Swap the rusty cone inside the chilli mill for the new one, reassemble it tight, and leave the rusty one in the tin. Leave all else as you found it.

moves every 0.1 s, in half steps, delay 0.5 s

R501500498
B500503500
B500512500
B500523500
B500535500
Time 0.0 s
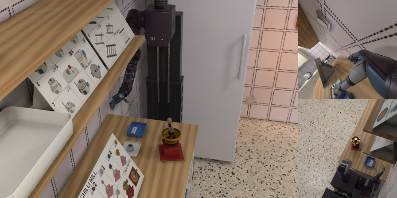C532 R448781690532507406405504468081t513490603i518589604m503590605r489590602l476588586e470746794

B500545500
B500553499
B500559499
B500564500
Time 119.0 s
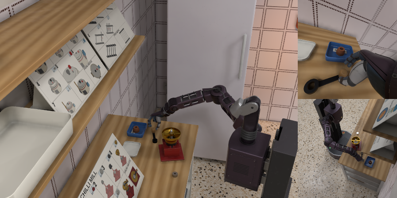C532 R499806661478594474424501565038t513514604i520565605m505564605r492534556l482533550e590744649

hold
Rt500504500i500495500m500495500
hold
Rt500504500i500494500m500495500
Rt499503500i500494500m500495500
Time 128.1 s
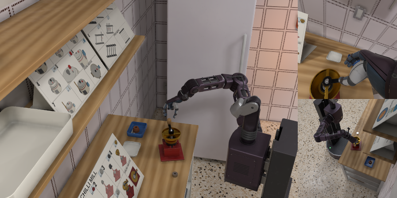C532 R521760625485593467410501544038t513514605i520565605m506564605r492534555l482533550e613725648

R504518436512460502500e474498497
R504520436512460502500e471498495
R502522435512460502500
R501528436512460502500
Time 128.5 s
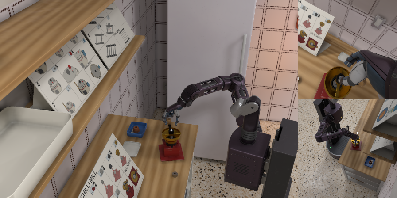C532 R521765613492596472402498519038t513514605i520565605m506564605r492534555l482533550e610725648

R502538435511460501500
R502548435511462501500
R504560436512462502500
R504570436511462504500
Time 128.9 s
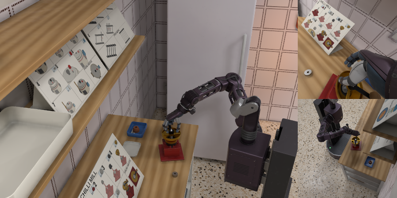C532 R522768601497598479401495491038t513514605i520565605m506564605r492534555l482533550e605724647

R504582436511460504500e435520485
R504588436512460502500
R503590437512462502500
R504586443510468503500
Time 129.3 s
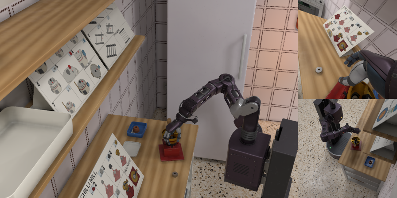C532 R523777589501599487407496464038t513514605i520565605m506564605r492534555l482533550e596725646

R503572463506478501500
R502552480502488501500
R502528492
hold
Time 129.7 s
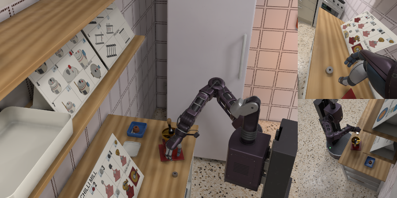C532 R523793577501600496420498440038t513514605i520565605m506564605r492534555l482533550e583728643

hold
hold
R498502499
R498514499
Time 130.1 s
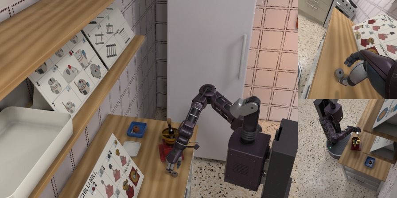C532 R523806570500600500429500429038t513514605i520565605m506564605r492534555l482533550e573736639

R498526499
R501530498
R501526498
R501516498
hold
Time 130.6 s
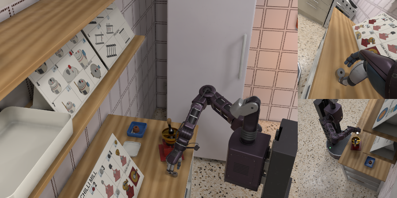C532 R523807570500600500429500430038t513514605i520565605m506564605r492534555l482533550e573738640

hold
hold
Rt500505500i500495500m499495500
hold
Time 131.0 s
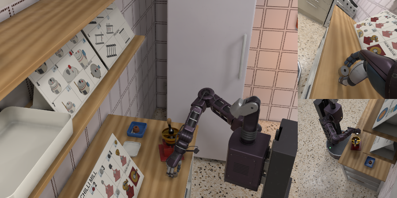C532 R523813571500600500429500430038t513514605i520565605m506564605r492534555l482533550e572742640

Rt500505500i500495500m500495500
Rt500505500i500495500m500495500
Rt500505500i500495500m500495500
Rt500505500i500495500m500495500
Rt500500499i499500500m500495500
Rt500505499i499498499m500498499
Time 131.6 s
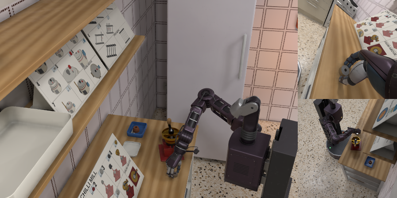C532 R523813571500600500429500430032t513517605i520561605m505561605r492534555l482533550e572743640

Rt501511497i499496498m500497498r500500498l500500499
Rt501514497i499494499m500497498l500500498
Rt501510498i500495499r500500497l501500498
Rl501500498
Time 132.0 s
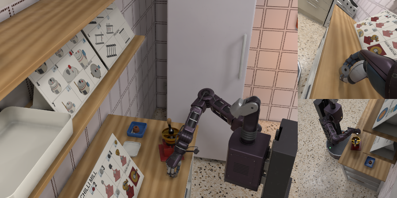C532 R523813571500600500429500430023t513520605i521557606m505556606r492534555l482533550e572743640

R499486497i499494499r500500498l501501498
R497462501t501510498r500500498l500500498e506456497
R493434512503496499500e515432494
R483414527503494499500i499494498r500500498l500500498
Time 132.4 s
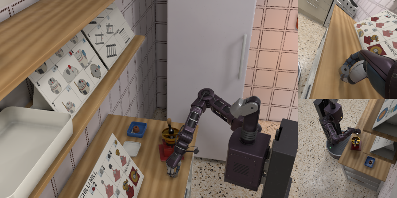C532 R523813571500600500429500430021t513522604i520557605m505555605r492534554l482533549e572743640

R473404540500492500500t501511497i499493498m500495498r500500498
R469402547500490500500t501513496i499492498r500500498l500501498
R467400551500488500500r500501498
R468400549500488500500
